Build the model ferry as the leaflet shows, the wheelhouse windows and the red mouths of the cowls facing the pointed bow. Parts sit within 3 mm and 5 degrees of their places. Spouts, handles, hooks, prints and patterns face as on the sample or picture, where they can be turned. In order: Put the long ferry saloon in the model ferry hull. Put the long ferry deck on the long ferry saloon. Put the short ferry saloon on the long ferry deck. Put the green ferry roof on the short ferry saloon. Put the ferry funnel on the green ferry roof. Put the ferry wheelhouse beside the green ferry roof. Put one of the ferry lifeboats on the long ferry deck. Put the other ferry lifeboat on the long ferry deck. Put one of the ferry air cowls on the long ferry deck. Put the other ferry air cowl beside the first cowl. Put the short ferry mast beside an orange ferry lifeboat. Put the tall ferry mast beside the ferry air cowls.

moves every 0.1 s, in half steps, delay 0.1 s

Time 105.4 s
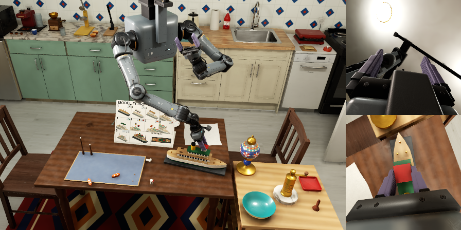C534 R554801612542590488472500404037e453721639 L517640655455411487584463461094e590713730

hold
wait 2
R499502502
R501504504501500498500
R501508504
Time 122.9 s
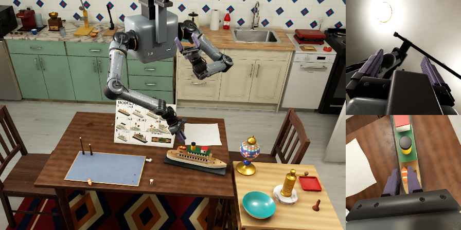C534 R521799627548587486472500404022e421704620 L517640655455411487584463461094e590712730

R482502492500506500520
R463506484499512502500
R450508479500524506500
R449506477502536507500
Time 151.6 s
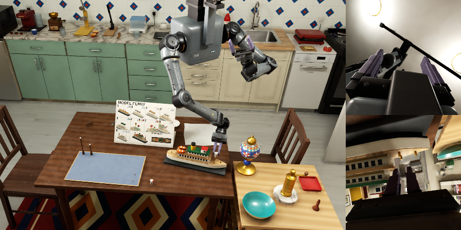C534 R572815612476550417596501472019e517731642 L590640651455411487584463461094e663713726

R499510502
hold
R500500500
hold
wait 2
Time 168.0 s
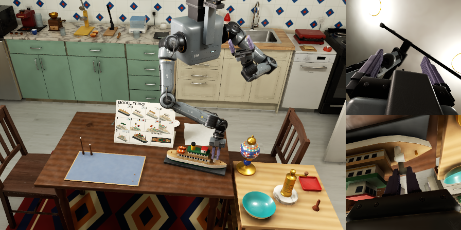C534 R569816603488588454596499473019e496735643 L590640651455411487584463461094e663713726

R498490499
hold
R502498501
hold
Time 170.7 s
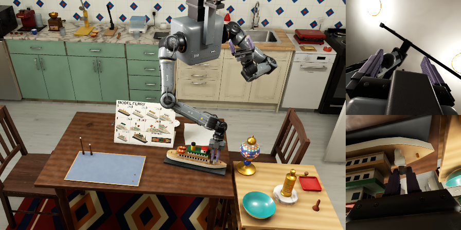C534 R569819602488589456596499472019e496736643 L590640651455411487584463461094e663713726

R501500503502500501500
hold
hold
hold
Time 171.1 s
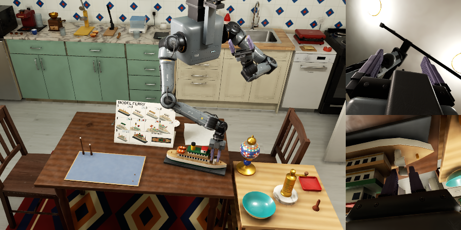C534 R569819603488589456596500473023e497736643 L590640651455411487584463461094e663713726

hold
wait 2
R500486500
R500470500
R500458500
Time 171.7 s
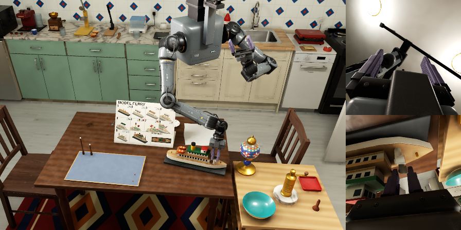C534 R569815603488589456596500473023e496736644 L590640651455412487584463461094e663713726

R500452500
R501456498
R498464499
R498474499
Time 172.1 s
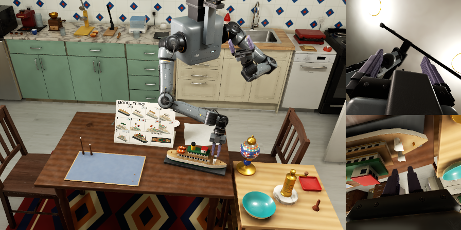C534 R569806602488589456596500473023e494738647 L590640651455412487584463461094e663713726

R500486500
R503494499
R500498500
hold
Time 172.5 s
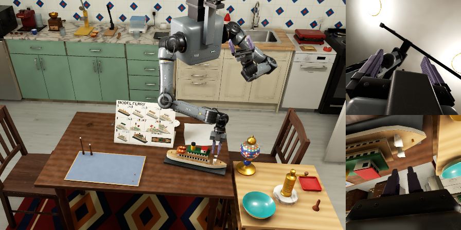C534 R569804602488589456596500472023e494739648 L590640651455412487584463461094e663713726

hold
R500500500
hold
R502500501e490506511
Re484510518
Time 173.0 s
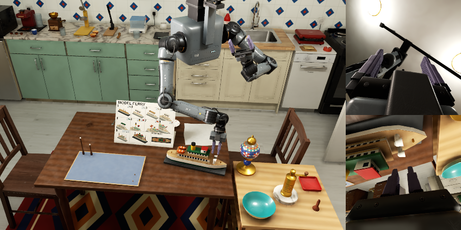C534 R569804602488589456596500472023e493740649 L590640651455411487584463461094e663713726

Re484508516
hold
Re491506510
hold
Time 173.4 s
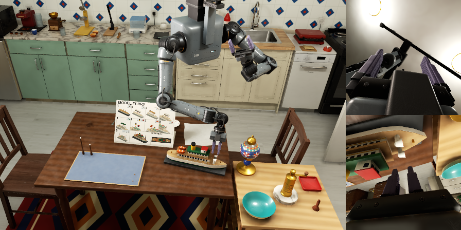C534 R569804602488589456596500472023e491741652 L590640651455411487584463461094e663713726

Re496506511
hold
Re505504510
hold
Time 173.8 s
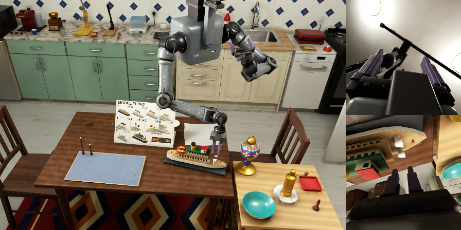C534 R569804602488589457596500472023e491742655 L590640651455411487584463461094e663713726

Re512504508
Re518506510
Re522506511
Re524506510
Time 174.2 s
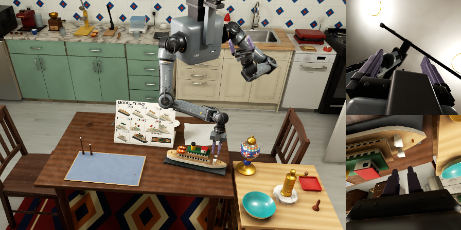C534 R569804603488589457596500473023e494744657 L590640651455411487584463461094e663713726

Re525506512
Re529506516
Re532506519
R500500500e535506522
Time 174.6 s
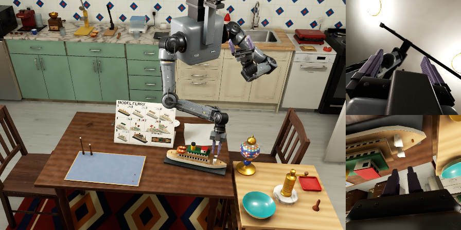C534 R569804603488589457596500473023e501745661 L590640651455411487584463461094e663713726

Re539508529
Re541508536
Re531506529
hold
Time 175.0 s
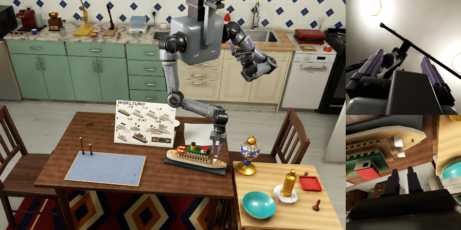C534 R569804603488589457596500472023e509746668 L590640651455412487584463461094e663713726

hold
hold
R500500500
hold
Re482498484
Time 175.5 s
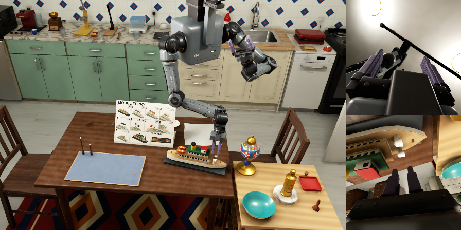C534 R569804603488589456596500472023e509746667 L590640651455412487584463461094e663713726

Re466494470
Re462492467
Re464494474
Re467496479
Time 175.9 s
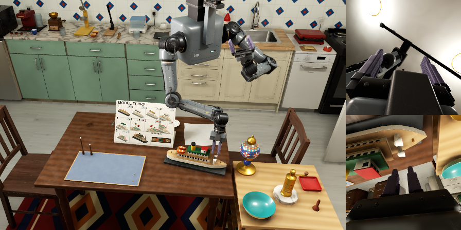C534 R569804603487589456596500472023e502745661 L590640651455412487584463461094e663713726

Re470494484
Re473494487
Re474496489
Re478496491
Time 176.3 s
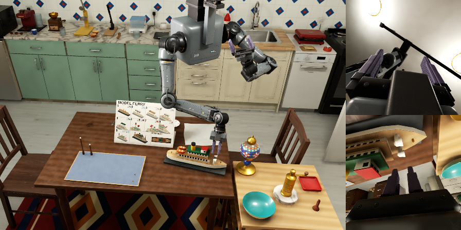C534 R569804602487589456596500472023e496743657 L590640651455412487584463461094e663713726

Re479496493
hold
Re485498493
hold
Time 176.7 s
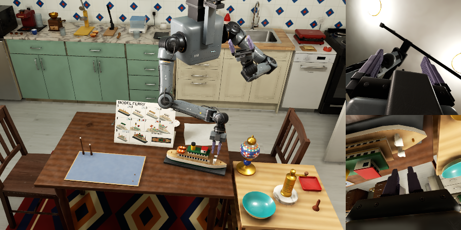C534 R569804603487589456596500472023e492743655 L590640651455412486584463461094e663713726

R499498497500500500510e490496492
R500488500e489494494
R496472499
R484456503
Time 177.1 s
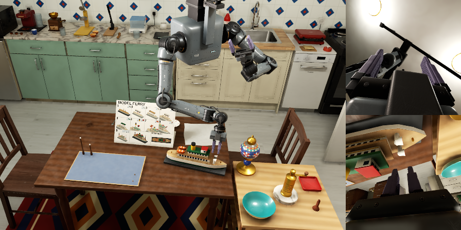C534 R568799602487589456596500472027e490742654 L590640651455412487584463461094e663713726

R468444508500502500500
R439454512500506500500
R411476515500510500500
R395494518500512500500
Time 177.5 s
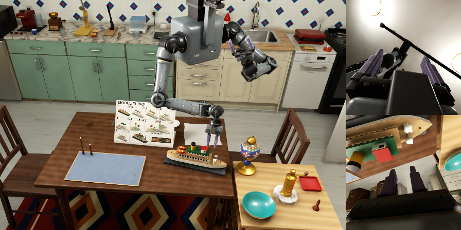C534 R553791605486589457595499467033e478741657 L590640651455412487584463461094e663713726

R395500520499514502500
R395500518499514502500
R395500518500512500500
R393502520500512500500
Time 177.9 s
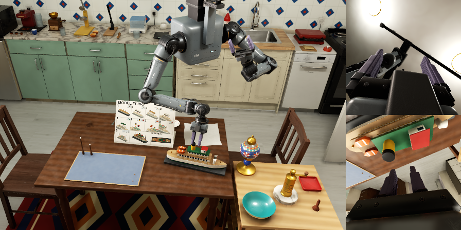C534 R533791609482589458591499459033e458737665 L590640651455412487584463461094e663713726

R395502520499514502500
R395500518499514502500
R395500518499512502500
R395500520499512502500
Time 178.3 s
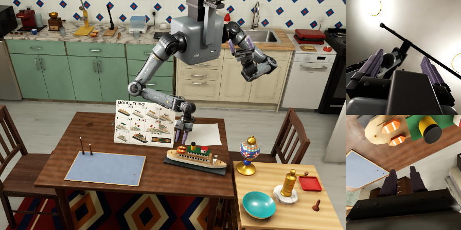C534 R506791614477589460586500450033e442730677 L590640651455412487584463461094e663713726

R395500518498514499500
R397500519498514499500
R396502521499512502500
R395500518499512502500
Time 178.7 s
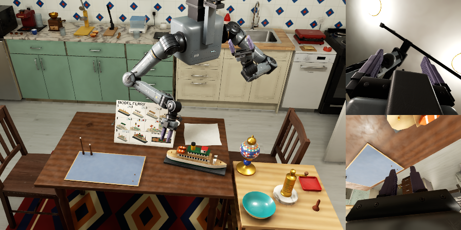C534 R486791618474589462582499442033e436726698 L590640651455412487584463461094e663713726

R395500518499514502500
R395500518499514502500
R396500516497512501500e590524610
R393500518497512501500e607530585
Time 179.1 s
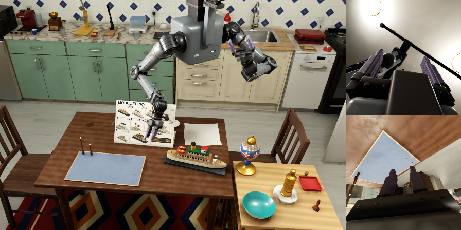C534 R462791622469588464576500434033e451730726 L590640651455412487584463461094e663713726

R393500518499512502500e611534553
R393500518500514500500e596534521
R395500518500514500500e571530496
R393498520499514502500
